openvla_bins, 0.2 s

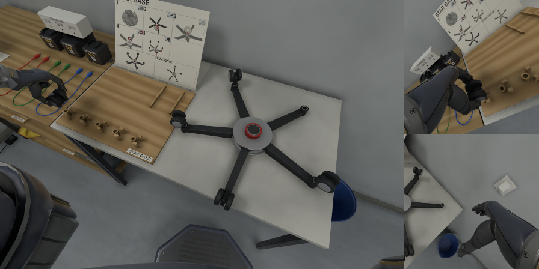R 488 -109 372, 0 53 85, 16 -84 52, 96, tips 15 -12 123, 21 106 124, 4 106 125, -13 107 122, -28 104 102. L -517 -132 700, 0 53 85, -37 79 -49, 41, tips 15 -18 124, 24 -74 125, 6 -74 126, -10 -41 57, -21 -40 52. Base. Head 9 58. Camera 642, 0 -53 -85

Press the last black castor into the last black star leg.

128 128 128 128 128 128 255 128 128 128 128 128 128 128 128 128 128 128 128 128 128 128 139 111 106 128 109 98 70 128 128 128 128 128 128 128 128 128 127 127 128 128 127 127 128 128 128 128 128
